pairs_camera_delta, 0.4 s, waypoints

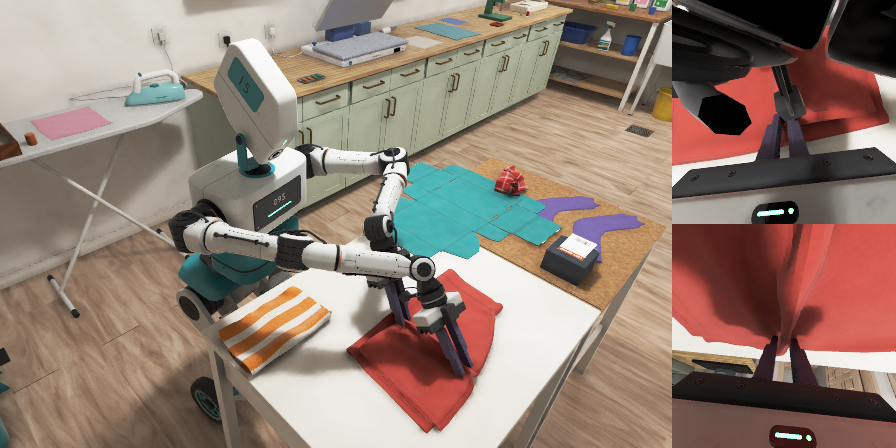R 305 341 1126, 41 91 4, 76 -37 54, 23. L 179 251 1245, 28 93 23, -76 36 -54, 12. Base. Camera 1099, 3 -81 -59

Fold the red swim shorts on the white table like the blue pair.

R: position x=+0 y=+1 z=+1 grip=+18 | L: position x=+0 y=+1 z=+0 grip=+28 | base forward=+0 left=+0 turn_left=+0.0
